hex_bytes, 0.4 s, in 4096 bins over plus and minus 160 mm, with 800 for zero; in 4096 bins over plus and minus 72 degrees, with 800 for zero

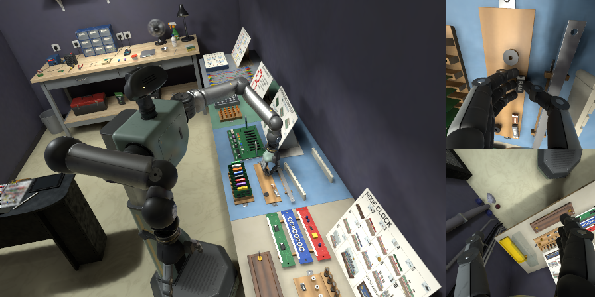R -210 737 472, 0 100 0, 34 0 94, 126, tips 0 -75 145, 23 74 147, 0 74 147, -23 74 147. L 109 1159 1307, -14 99 -2, 98 14 13, 10, tips 0 13 144, 23 -12 146, 0 -14 147, -23 -11 146. Base. Camera 1188, -8 59 80, 99 13 0

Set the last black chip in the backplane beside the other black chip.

80B7FF7FD8008008000008008008008008008008008008008008008007EA7638467447F8803FFF80082F81F8007D98128007D981C8007E380F800800800
